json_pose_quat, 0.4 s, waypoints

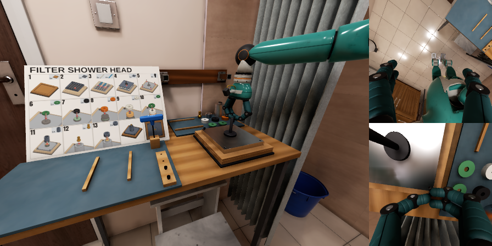R 317 -598 62, 2 2 -100, 94 -35 1, 0, tips 0 -8 129, 12 8 131, -12 5 130. L 342 184 389, 0 0 -100, 0 -100 0, 126, tips 0 75 145, 12 -74 147, -12 -74 147. Base. Head -52 22. Camera 165 -73 252, 58 -73 -37, -78 -62 0
{"right": {"position": [0.317, -0.598, 0.062], "rotation": [0.003, -0.821, -0.570, -0.012], "gripper": 0.000, "thumb": [0.000, -0.008, 0.129], "index": [0.012, 0.008, 0.131], "middle": [-0.012, 0.005, 0.130]}, "left": {"position": [0.342, 0.184, 0.389], "rotation": [0.000, 1.000, 0.000, -0.002], "gripper": 0.126, "thumb": [0.000, 0.075, 0.145], "index": [0.012, -0.074, 0.147], "middle": [-0.012, -0.074, 0.147]}, "base": [0.000, 0.000, 0.000], "head": [-0.900, 0.383]}

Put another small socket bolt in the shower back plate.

{"right": {"position": [0.315, -0.596, 0.055], "rotation": [0.002, -0.821, -0.571, -0.012], "thumb": [0.000, -0.007, 0.128], "index": [0.012, 0.006, 0.129]}, "left": {"position": [0.342, 0.183, 0.389], "rotation": [0.000, 1.000, 0.000, 0.000]}}
